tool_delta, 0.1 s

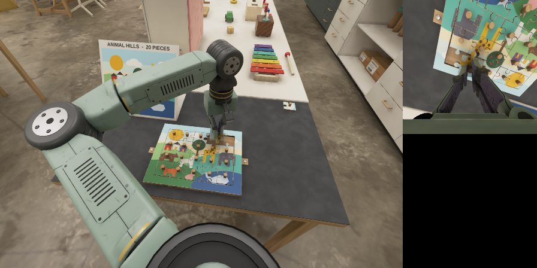R 53 462 418, 0 100 0, -97 0 -22, 8. Base. Camera 528, 0 75 66, 100 0 0

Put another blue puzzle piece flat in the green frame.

R494505511500500508492 B500500500
